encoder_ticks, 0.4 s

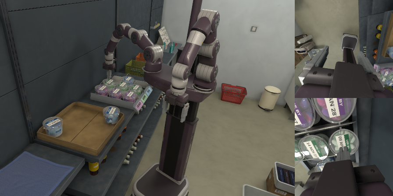R joints 97 61 12 73 0 35 -118, 2 -667 136, 0 1 -100, 36 -93 -1, 3. L joints 2 22 -2 123 0 37 -2, 398 197 342, 0 0 -100, 0 -100 0, 94. Torso joints 971. Base. Camera 1187 591 905, -71 -50 -49, -61 79 9
3153,2743,2181,2879,2052,2441,702,3,2070,2298,2025,3444,2049,2474,2025,94,971,0,0,2048

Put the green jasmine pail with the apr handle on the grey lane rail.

3152,2739,2184,2884,2048,2433,706,22,2069,2298,2025,3444,2049,2474,2025,94,971,0,0,2048
